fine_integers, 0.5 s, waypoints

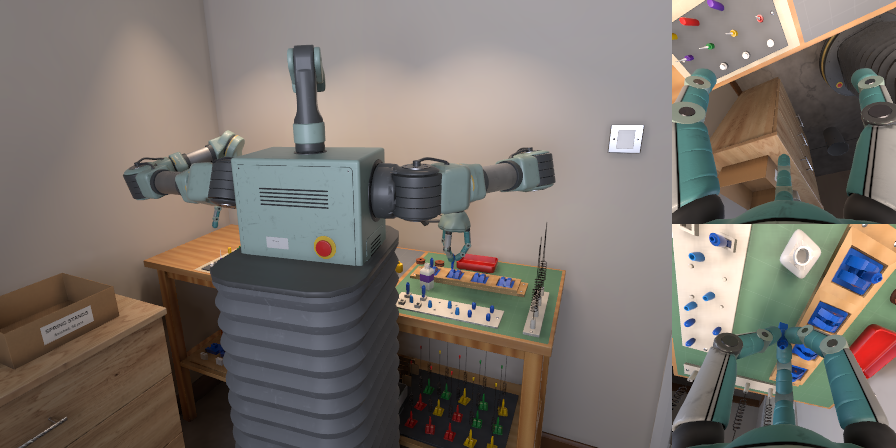R 523 -228 916, -1 1 -100, 96 -27 -1, 6, tips 0 -12 146, 8 5 146, -10 6 146. L 374 439 1038, 0 0 -100, 0 -100 0, 142, tips 0 82 147, 71 -41 147, -71 -41 147. Base. Camera -825 -401 1446, 88 37 -30, 37 -93 -5
52277,-22843,91599,-24936,-18923,-13,607,0,-1207,14558,833,487,14574,-967,600,14587,37405,43926,103841,31401,-1,-34,14210,0,8201,14657,7108,-4108,14652,-7109,-4105,14653,0,0,0

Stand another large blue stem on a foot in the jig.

60746,-22604,88261,-24987,-18973,-55,0,0,10,13976,-747,-411,13581,534,-400,13587,37428,43990,103805,31408,-2,-33,14210,0,8202,14656,7108,-4109,14652,-7110,-4105,14652,-1,4,-5
